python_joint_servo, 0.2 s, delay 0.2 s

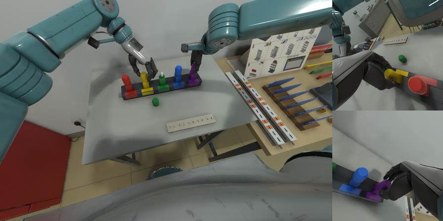R joints 131 49 -122 119 62 -71 94, 553 -241 93, -1 0 -100, 96 -29 -1, 33, tips 15 23 125, 24 71 125, 6 71 126. L joints 102 4 -83 49 119 -88 -81, 554 -16 94, 1 2 -100, 60 80 2, 33, tips 15 -23 124, 24 -71 126, 6 -71 125. Torso joints 188. Base. Camera 186 -17 422, 48 -12 -87, -25 -97 0
right.servo_j([2.284, 0.849, -2.128, 2.079, 1.077, -1.234, 1.633])
right.gripper.move(0.033)
right.move_thumb(0.015, 0.023, 0.125)
right.move_index(0.024, 0.071, 0.125)
right.move_middle(0.006, 0.071, 0.126)
left.servo_j([1.773, 0.064, -1.443, 0.849, 2.079, -1.544, -1.419])
left.gripper.move(0.033)
left.move_thumb(0.015, -0.023, 0.124)
left.move_index(0.024, -0.071, 0.126)
left.move_middle(0.006, -0.071, 0.125)
torso.move(0.188)
base.move(0.000, 0.000, 0.000)

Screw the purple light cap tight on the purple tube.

right.servo_j([2.327, 1.015, -2.190, 1.998, 1.347, -0.775, 0.691])
left.servo_j([1.864, 0.359, -1.620, 1.440, 1.883, -0.962, -0.465])
left.move_middle(0.006, -0.070, 0.125)
